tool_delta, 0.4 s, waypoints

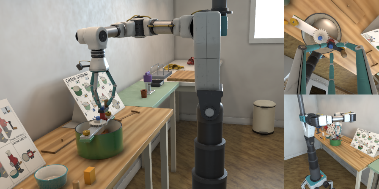R -190 348 1258, 0 100 0, 22 0 97, 39, tips 0 -26 200, 22 13 199, -22 13 199. Base. Camera 542, -1 24 97, 100 4 0

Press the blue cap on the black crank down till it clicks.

R500503517500500500499t500500500i500500500m500500500
